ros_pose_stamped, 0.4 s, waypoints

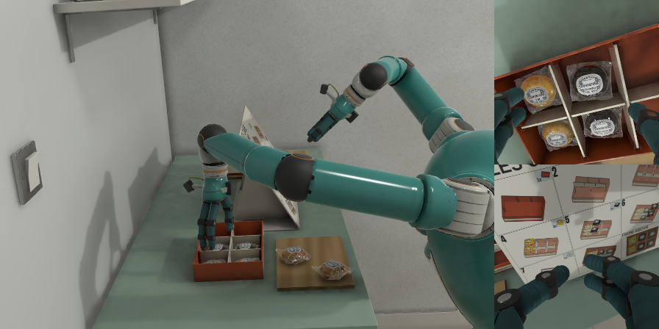R 462 -190 230, 71 -3 -71, -5 -100 -1, 15, tips 0 -16 145, 12 16 147, -12 15 147. L 634 156 75, 0 8 -100, -9 -99 -8, 110, tips 0 64 146, 12 -63 147, -12 -62 147. Base. Camera 142 1418 671, 29 -91 -30, -96 -29 -6
right_pose: {position: {x: 0.4622, y: -0.1899, z: 0.2303}, orientation: {x: 0.924, y: -0.026, z: 0.382, w: 0.006}}
right_gripper: {position: 0.0146}
right_thumb: {thumb_x: 0.0000, thumb_y: -0.0162, thumb_z: 0.1450}
right_index: {index_x: 0.0115, index_y: 0.0158, index_z: 0.1469}
right_middle: {middle_x: -0.0115, middle_y: 0.0151, middle_z: 0.1468}
left_pose: {position: {x: 0.6341, y: 0.1563, z: 0.0748}, orientation: {x: -0.998, y: 0.046, z: 0.004, w: 0.039}}
left_gripper: {position: 0.1098}
left_thumb: {thumb_x: 0.0000, thumb_y: 0.0643, thumb_z: 0.1459}
left_index: {index_x: 0.0115, index_y: -0.0627, index_z: 0.1469}
left_middle: {middle_x: -0.0115, middle_y: -0.0624, middle_z: 0.1468}
base: {forward: 0.0000, left: 0.0000, turn_left: 0.000}

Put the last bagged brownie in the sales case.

right_pose: {position: {x: 0.4622, y: -0.1899, z: 0.2303}, orientation: {x: 0.924, y: -0.027, z: 0.382, w: 0.006}}
right_gripper: {position: 0.0147}
right_thumb: {thumb_x: 0.0000, thumb_y: -0.0163, thumb_z: 0.1450}
right_index: {index_x: 0.0115, index_y: 0.0159, index_z: 0.1469}
right_middle: {middle_x: -0.0115, middle_y: 0.0152, middle_z: 0.1467}
left_pose: {position: {x: 0.6054, y: 0.1769, z: 0.0794}, orientation: {x: -0.981, y: -0.168, z: 0.023, w: 0.094}}
left_thumb: {thumb_x: 0.0000, thumb_y: 0.0645, thumb_z: 0.1459}
left_index: {index_x: 0.0115, index_y: -0.0631, index_z: 0.1468}
left_middle: {middle_x: -0.0115, middle_y: -0.0621, middle_z: 0.1467}
